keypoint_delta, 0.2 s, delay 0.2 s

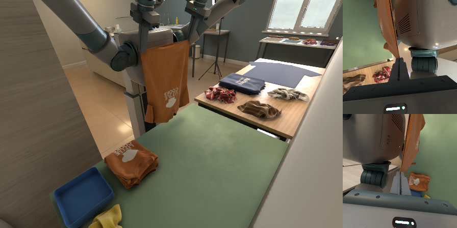R -140 163 757, -25 94 24, 67 34 -65, 2. L 99 162 1004, -24 94 24, -68 -34 65, 3. Base. Camera 699, -2 57 82, 100 4 0

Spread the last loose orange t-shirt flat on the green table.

R500500500503501497497498503 L500500500503501497497498503 B500500500
